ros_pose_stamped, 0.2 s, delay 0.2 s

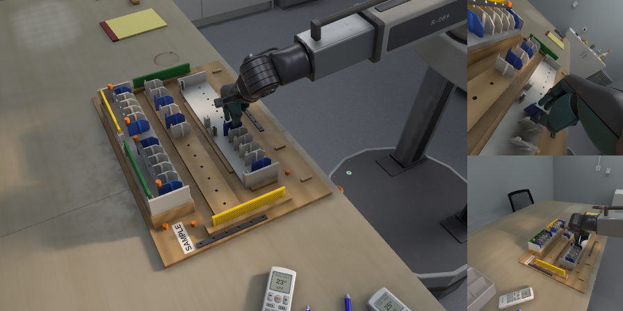R 650 -157 77, 0 -1 -100, -7 -100 1, 11, tips 15 35 122, 23 60 122, 6 60 123, -9 31 77, -18 32 69. Base. Camera 1000 550 774, -31 -62 -73, -89 46 -1
pose: {position: {x: 0.6504, y: -0.1572, z: 0.0767}, orientation: {x: 0.999, y: -0.034, z: 0.001, w: 0.003}}
gripper: {position: 0.0108}
thumb: {thumb_x: 0.0146, thumb_y: 0.0346, thumb_z: 0.1222}
index: {index_x: 0.0234, index_y: 0.0603, index_z: 0.1224}
middle: {middle_x: 0.0064, middle_y: 0.0605, middle_z: 0.1230}
ring: {ring_x: -0.0090, ring_y: 0.0313, ring_z: 0.0774}
little: {little_x: -0.0183, little_y: 0.0316, little_z: 0.0689}
base: {forward: 0.0000, left: 0.0000, turn_left: 0.000}

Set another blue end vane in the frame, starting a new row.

pose: {position: {x: 0.6956, y: -0.1930, z: 0.1046}, orientation: {x: 1.000, y: -0.022, z: 0.002, w: 0.000}}
gripper: {position: 0.0111}
thumb: {thumb_x: 0.0146, thumb_y: 0.0347, thumb_z: 0.1222}
index: {index_x: 0.0234, index_y: 0.0603, index_z: 0.1228}
middle: {middle_x: 0.0063, middle_y: 0.0605, middle_z: 0.1230}
ring: {ring_x: -0.0092, ring_y: 0.0314, ring_z: 0.0774}
little: {little_x: -0.0182, little_y: 0.0323, little_z: 0.0703}
base: {forward: -0.0002, left: -0.0001, turn_left: 0.000}
